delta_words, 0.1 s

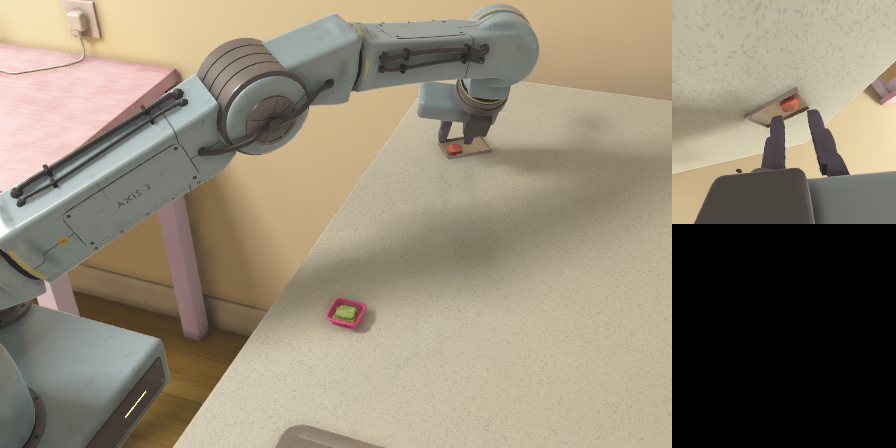R 152 604 1038, -13 89 44, -99 -16 4, 24. Base. Camera 634, -3 59 81, 100 5 0

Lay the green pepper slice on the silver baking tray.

R left 14 up 27 near 13 ccw 1 open 6
